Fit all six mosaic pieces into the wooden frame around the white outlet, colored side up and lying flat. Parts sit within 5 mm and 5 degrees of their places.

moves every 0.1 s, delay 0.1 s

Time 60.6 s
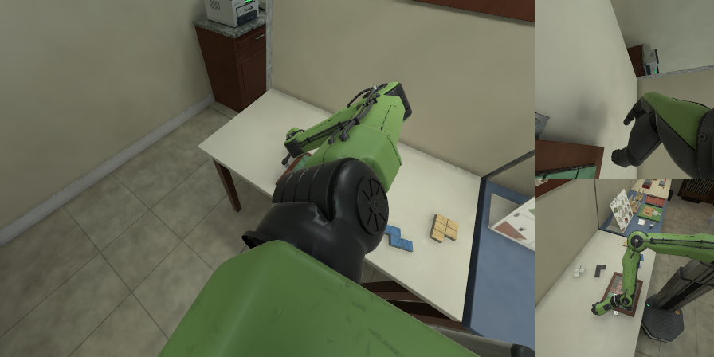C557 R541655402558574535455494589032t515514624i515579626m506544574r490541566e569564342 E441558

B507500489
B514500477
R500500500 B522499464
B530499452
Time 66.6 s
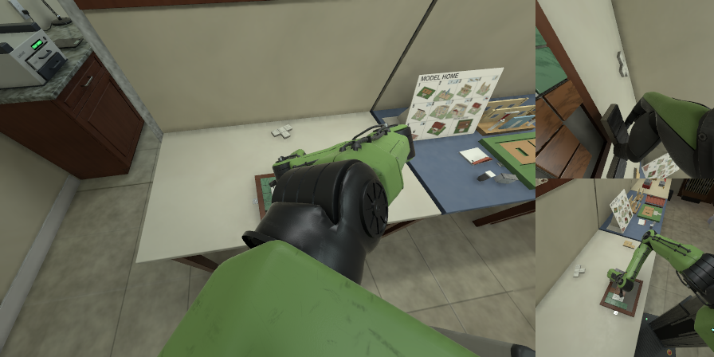C557 R544653363568573509492495600019t516523624i514569625m506545563r490543556e577580328 E441558

R503503492
R500501499500501500500
hold
hold
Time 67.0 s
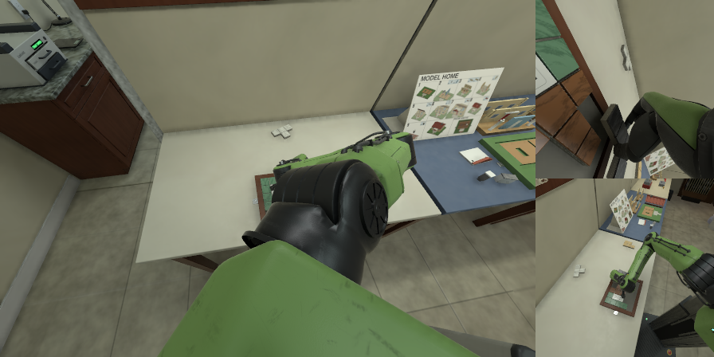C557 R545655359568573506495497600019t516523624i514569625m506545563r490543556e578583325 E441558

hold
hold
hold
R499500500t501529491i505471490r500501500
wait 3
B497500505
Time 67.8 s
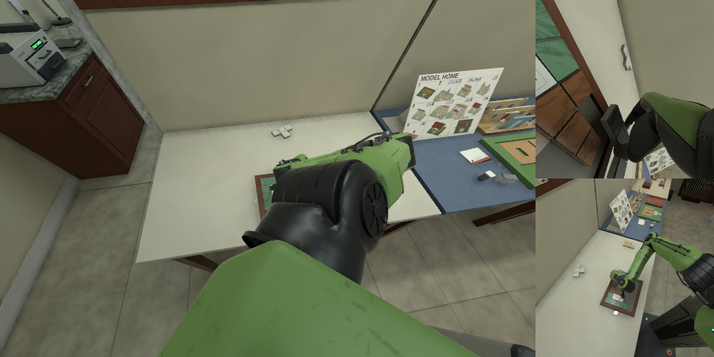C557 R545655359568573505495497600019t515523624i514569625m506545563r490543556e578584325 E441558

B490500518
B482499534
R500499499 B479499539
B484500529
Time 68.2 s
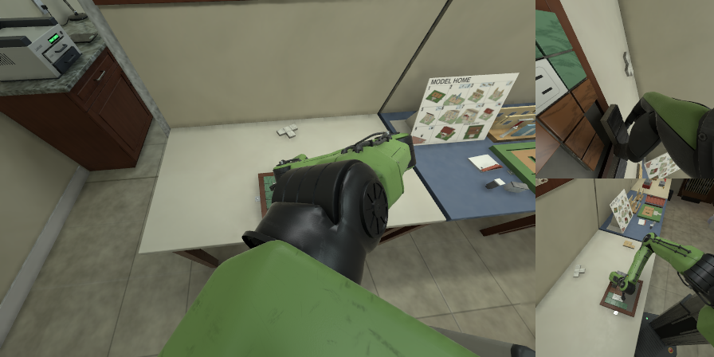C557 R545655359568573505495497600019t515523624i514569625m506545563r490543556e579584324 E441558

hold
R499500500
hold
hold
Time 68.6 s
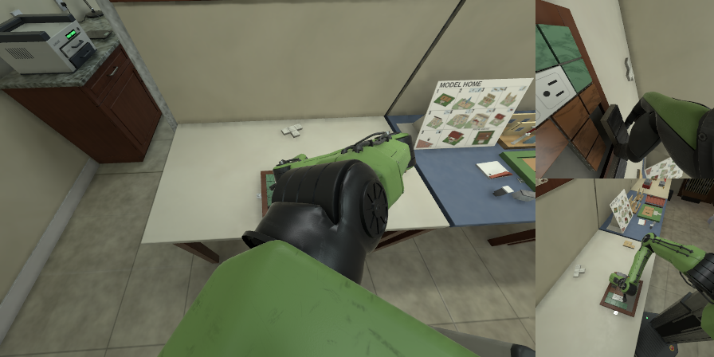C557 R545655359568573505495497600019t515523624i514569625m506545563r490543556e578584324 E441558

R501499499500500500500
R501500499
hold
hold
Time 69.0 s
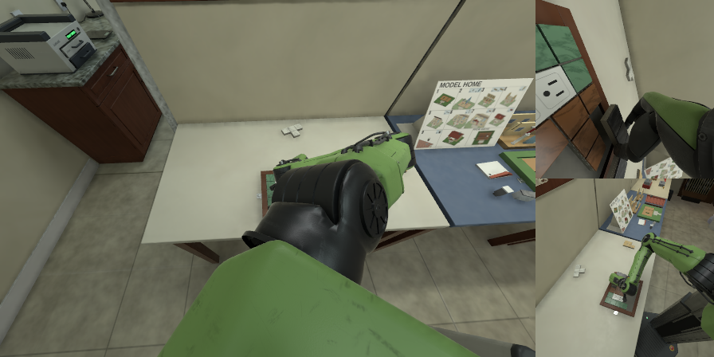C557 R545655359568573505495497600019t515523624i514569625m506545563r490543556e578583325 E441558

hold
hold
R498502500499500501500
R496505501498499501500
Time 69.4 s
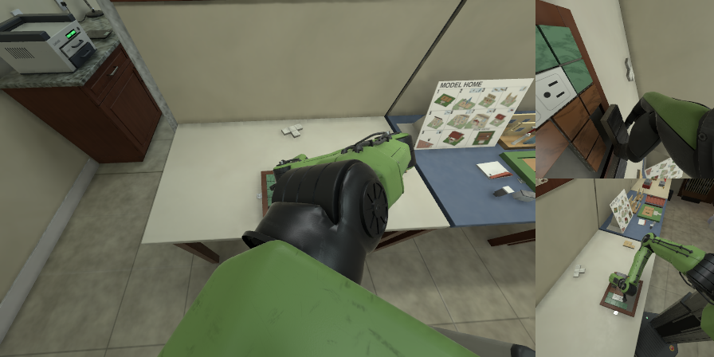C557 R545655359568573505495497600019t515523624i514569625m506545563r490543556e578584325 E441558

R496507501498499501500t500529490
R498506501498500501500
R499505500499500501500
R500504499499500501500
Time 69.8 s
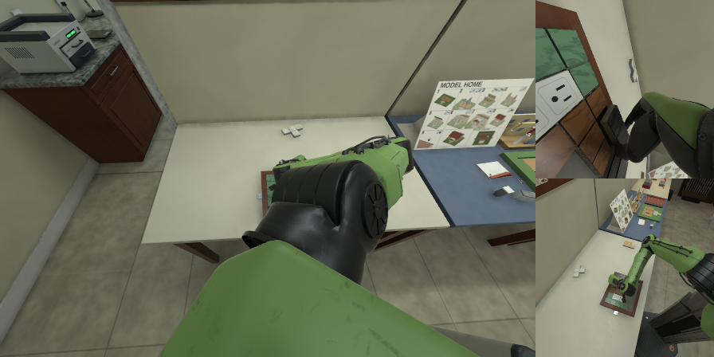C557 R544658360567574504495500600018t513523624i514569626m506545563r490543556e578586323 E441558

R500503499
R500502500499500500500
R499501500
hold
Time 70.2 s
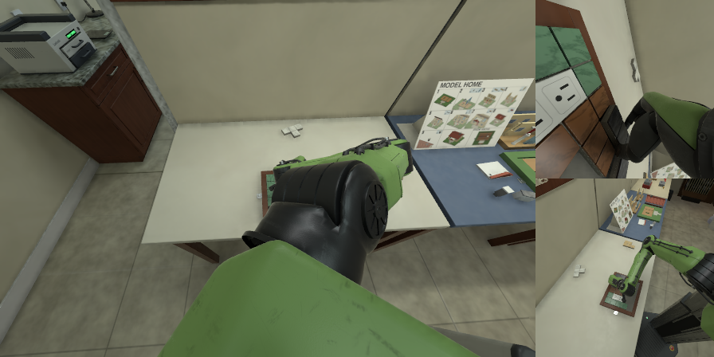C557 R544659360566575503494501600018t513524624i514569626m506545563r490543556e578587323 E441558

hold
Rt503528491
hold
R500499500501502501500
R500499499502503502500t502522494i504478493
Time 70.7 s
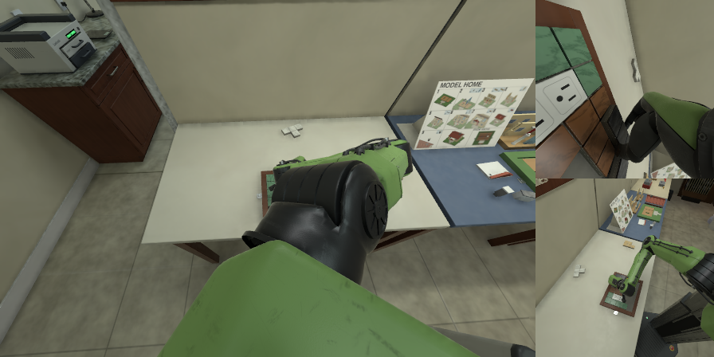C557 R544659360566575503495501600018t514523624i514569626m506545563r490543556e578587322 E441558

Rt500508499i501492499
Rt500499500i500501500
R500500500500501500500t500498500i500502500
Rt500497500i500503500
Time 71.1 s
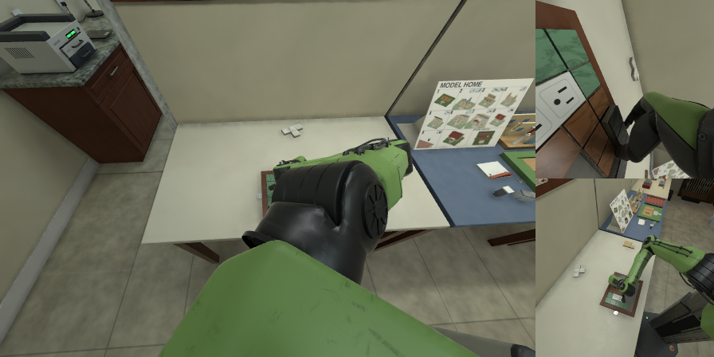C557 R544659359565576503497499600021t514522624i515571626m506545563r490543556e578587322 E441558

Rt500496500i500505500m500500501r500499501
Rm500499505r500498505
Rt501498500m500498507r500497506
Rt501500500m500499507r500498506
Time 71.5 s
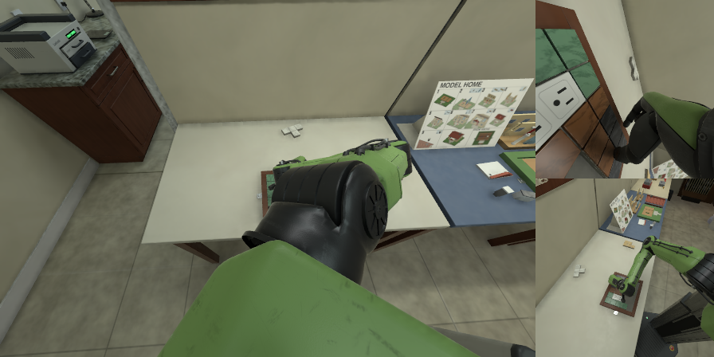C557 R544659359565576502498499600026t514518624i515575626m506544565r490542558e578587322 E441558

Rm500500506r500499505
hold
Ri500499500r500500502
Rm500500501r500500501
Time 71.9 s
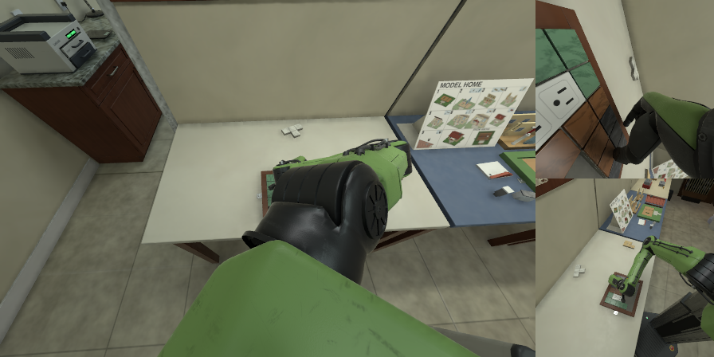C557 R544659359565576502498499600026t514518624i515576626m506543573r490540565e578587322 E441558

Rt501500500
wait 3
R500499500t502501500
hold
hold
R500500500500500500500
hold
hold
R500493505502499499500t501500500
R501486511504497498500
R503486522505492498500
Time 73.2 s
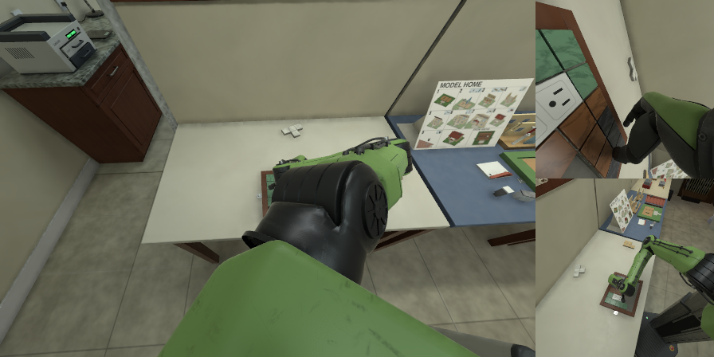C557 R544657362566575506496496600026t516518624i515575626m506543574r490540566e577585325 E441558

R506491529505489498500t499497500i500503500
R509498526503490498500t499488500i500512500
R510503517500492499500t499480500i500519500
R507503507t500480500i500519499
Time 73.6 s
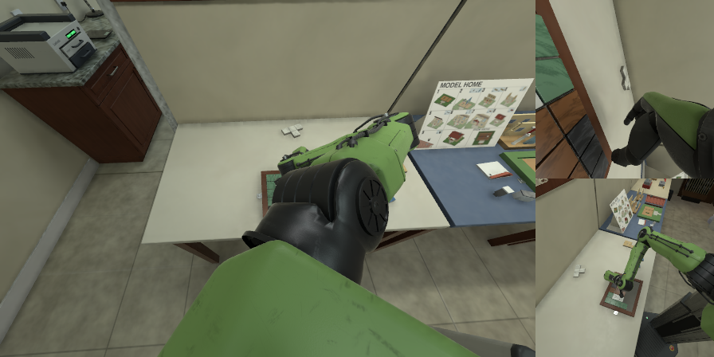C557 R546655371566573517484492598037t515511625i515584626m506543574r490540566e576575331 E441558

R503501502500498500500
hold
Rt500499500i500501500
B499500500
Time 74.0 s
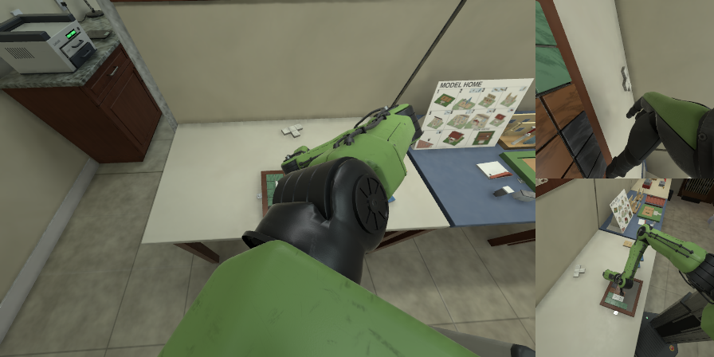C557 R548656372566573519481492598062t515494624i515599625m506543574r490540566e576571333 E441558

B491500504
B476500510
B460499519
B449498527
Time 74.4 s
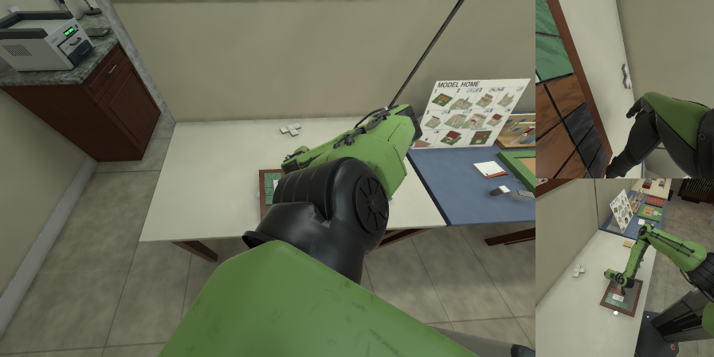C557 R549656372566573518481493598061t515495625i515599625m506543574r490540566e576571333 E441558

R502498498 B446498527
B449498524
R498500501 B460499519
R499501501 B477499512
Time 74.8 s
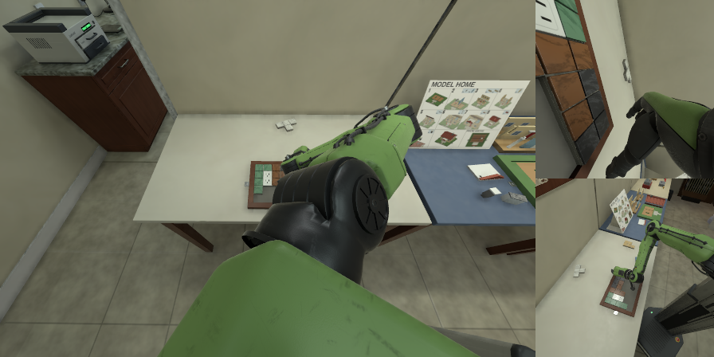C557 R547655373566573519481492598061t515495625i515599625m506543574r490540566e575572334 E440558

B489499505
B489499502
B479499502
B466499504
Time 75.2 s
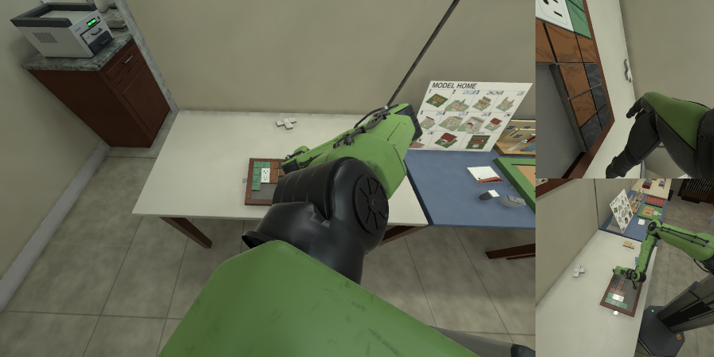C557 R548656372566573518481493598061t515495625i515599625m506543574r490540566e577571333 E441558

B454499507
B444499508
B438499510
B433499511
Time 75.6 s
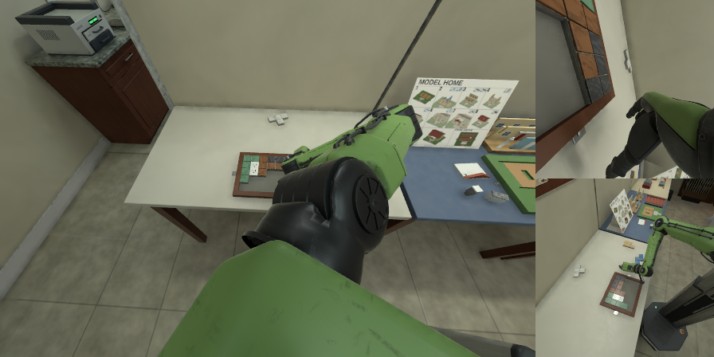C557 R548656372566573518481492598061t515495625i515599625m506543574r490540566e573572335 E441558

B431499512
B430499512
B432499511
B437499510
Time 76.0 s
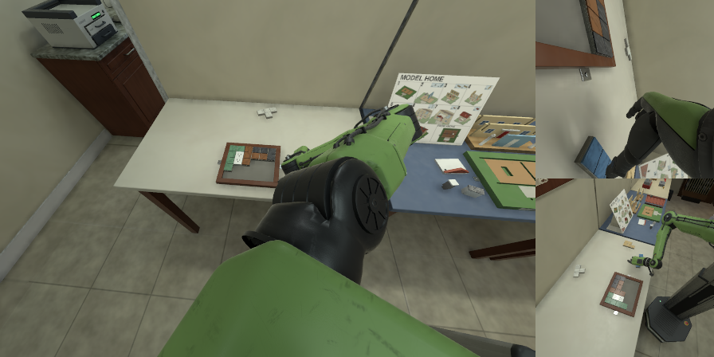C557 R548655372566573519481492598061t515495625i515599625m506543574r490540566e573572335 E441558

B444499509
B453499508
B464499505
B476499502
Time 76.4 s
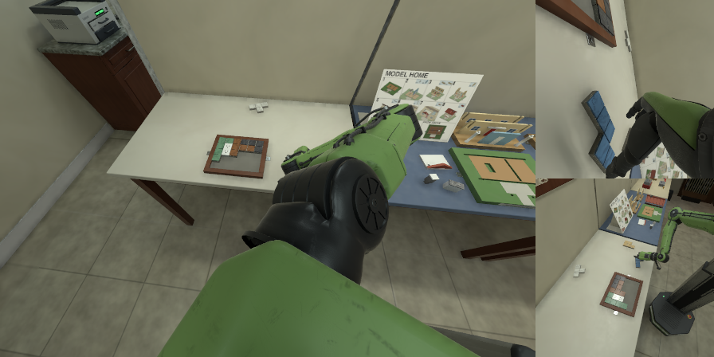C557 R547655373566573519481492598061t515495625i515599625m506543574r490540566e574571335 E441558

B489499500
hold
hold
hold
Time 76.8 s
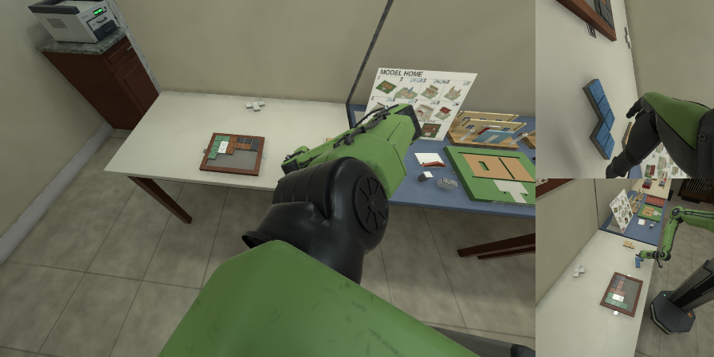C557 R548655372566573519481492598061t515495625i515599625m506543574r490540566e576571334 E441558

hold
hold
R496502503499500501500 B500500500
R491506507498500501500
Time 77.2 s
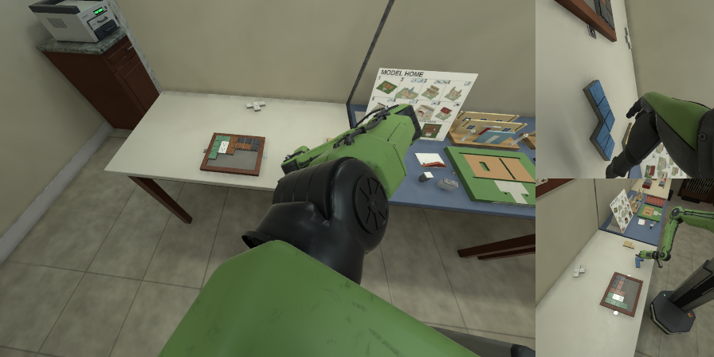C557 R548656373566573519481492598061t515495625i515599625m506543574r490540566e576571334 E441558

R489512508496500502500
R491517506495499503500
R495517503496499503500
R498514501497500502500
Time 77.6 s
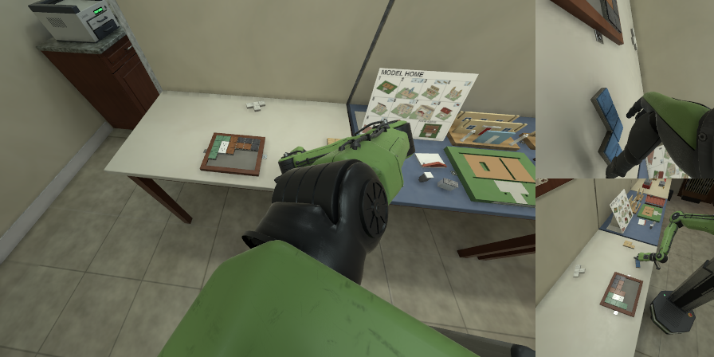C557 R544661375564576515480497598061t515495625i515599625m506543574r490540566e576579329 E441558

R500509501498500501500
R500506501
hold
hold
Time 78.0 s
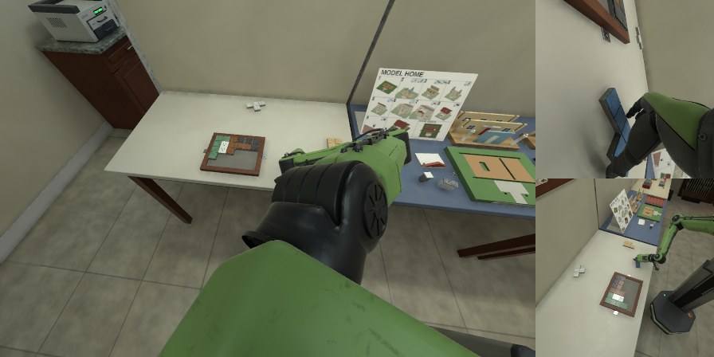C557 R544665375563577512481500598061t515495625i515599625m506543574r490540566e576583327 E441558

R500500499500500500500
hold
Rt500504500i500495500
Rt500511500i500488500
Rt500511500i500488500
Rt500510500i500489500
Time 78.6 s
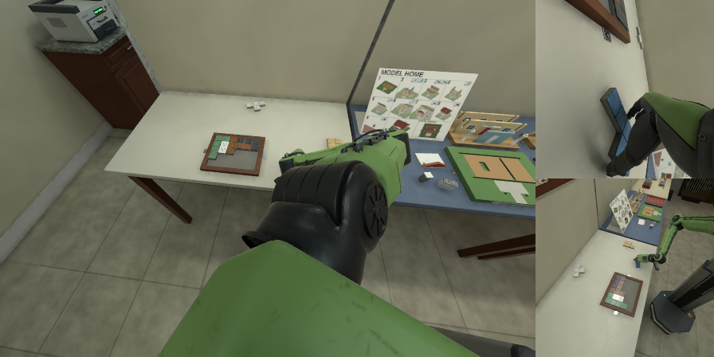C557 R544665375563577512481500598050t515502625i515590625m506543574r490540566e576583327 E441558

R500499500t500503500i500495500
Rt500514500i501485500m500500498r500501498
Rt501526499i502474498m500500497r500500497
Rt501530498i503471497m500500497r500500497
R500498500t501532497i503470496m500500497r500500497
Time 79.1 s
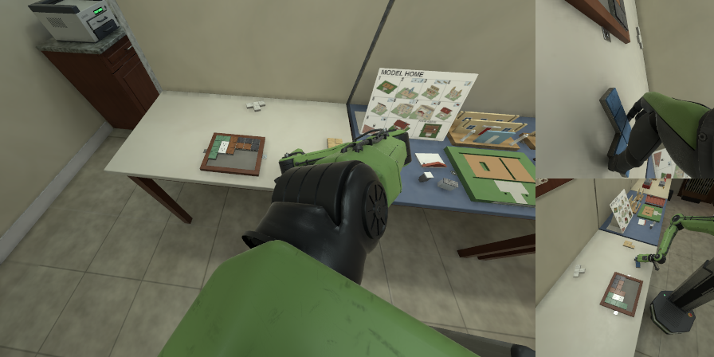C557 R544665375563577512481500598047t516504625i515588625m506543571r490540563e576583327 E441558

R499491500502500499500m500500497r500500497
R498482501504499498500m500500497r500500497
R493474507506496498500m500500497r500501497
R486472516506492498500
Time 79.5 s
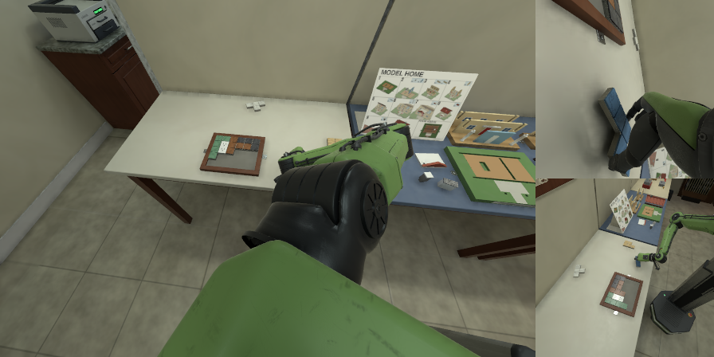C557 R543660376564575516480497598046t515504625i516588625m506543568r490540560e576580329 E441558

R475476531504485498500m500500497r500501498
R465483543501478499500
R460487549498474499500t502531497m500501498r500501498
R460489549497472499500
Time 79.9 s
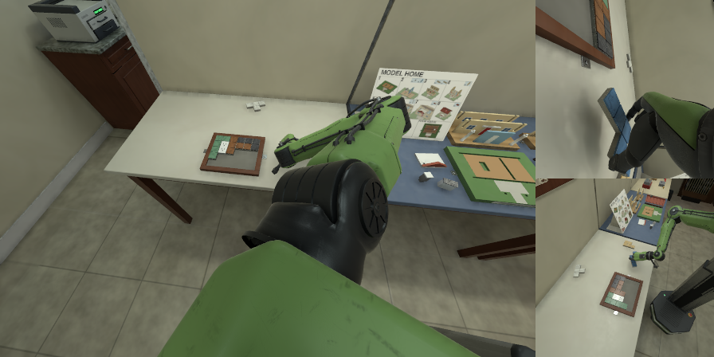C557 R530651393558573536453494588047t515504625i516588625m506544564r490542557e569568340 E441558

R463489545497472500500
R466489541496472500500i501470496m500501499r500501500
R470492536496473499500
R476494532496474499500
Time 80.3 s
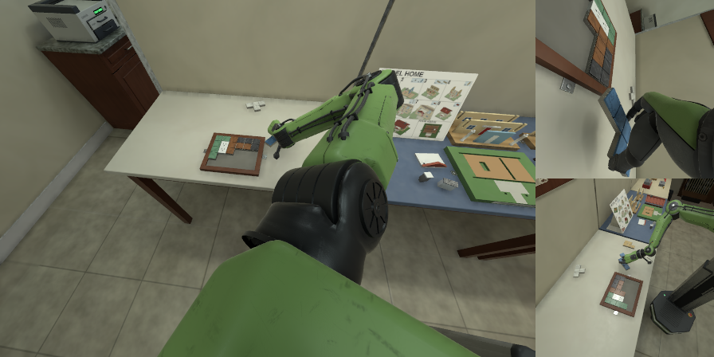C557 R517648409544575550426498567047t515504625i516588625m506545563r490543556e563560346 E441558

R483495527496475500500
R488495523496476500500
R493496518496477500500
R497497514497477501500
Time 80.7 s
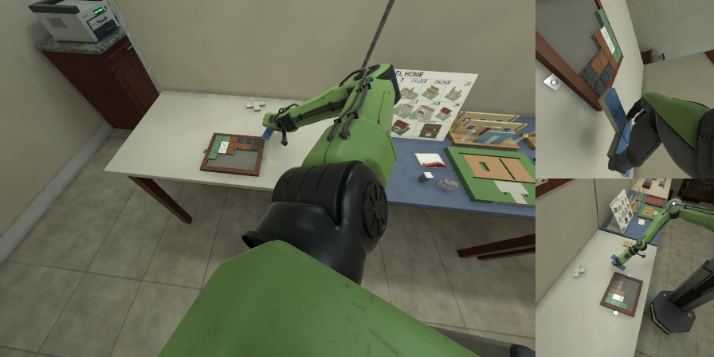C557 R510646419526578558408503538047t515504625i515588625m506545563r490543556e561557348 E441558

R502496510497477501500
R506496504497476501500
R509495500498476501500
R511496495498476502500
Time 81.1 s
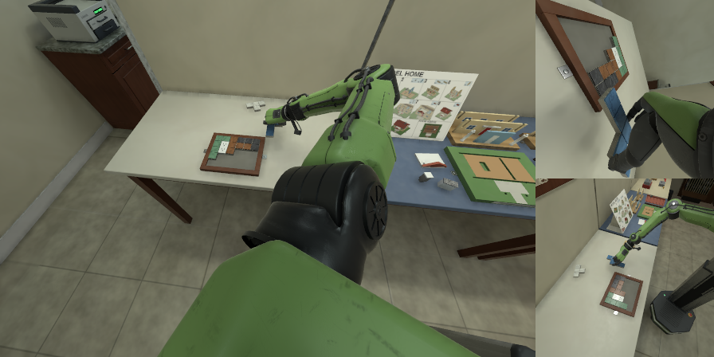C557 R511645423505580559400503505047t515504625i515588625m506545563r490543556e561558348 E441558

R514497490498475502500
R517496485498474502500
R521497479499474502500
R525498473499473502500
